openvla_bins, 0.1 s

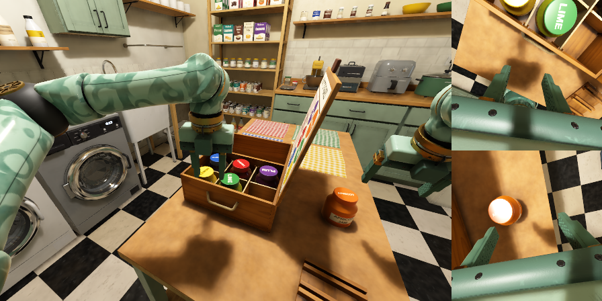R 382 75 389, 15 66 73, 90 22 -38, 94. L -40 54 419, -1 86 51, 99 7 -11, 50. Base. Head 25 30. Camera 449, 0 -87 -50

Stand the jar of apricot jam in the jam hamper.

122 129 139 128 127 128 204 128 128 128 128 128 128 116 128 128 128 128 128
